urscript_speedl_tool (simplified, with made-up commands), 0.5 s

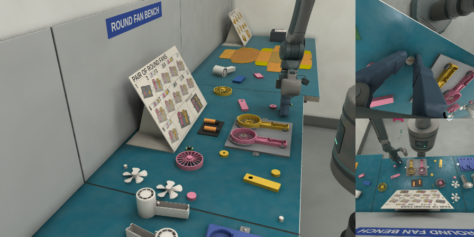R 419 576 1130, -6 97 -24, -22 -25 -94, 20. Base. Camera 594, -1 46 89, 100 3 0

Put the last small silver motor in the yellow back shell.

speedl(in_tool([-0.009, 0.017, -0.038, 0.00, 0.00, 0.00]), a=5)
rq_move(221)
set_base([0.000, 0.000, 0.000])
